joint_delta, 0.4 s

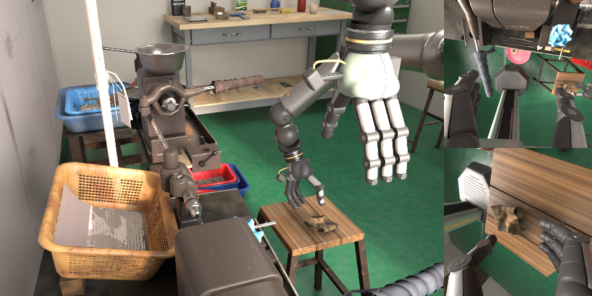R joints 50 85 -95 75 -62 28 142, 231 -578 619, -22 39 -90, 39 -81 -45, 74, tips 0 -47 145, 23 45 147, 0 45 147, -23 45 147. L joints 150 -6 -128 89 -43 60 -79, 481 -64 1081, 0 0 -100, 0 -100 0, 126, tips 0 76 145, 23 -74 147, 0 -74 147, -23 -74 147. Torso joints 624. Camera 832 394 1342, -27 -86 -43, -95 31 -2

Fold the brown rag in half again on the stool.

R465636479784692270615501t500499500i500500500m500500500r500500500 L499499499498500500499500
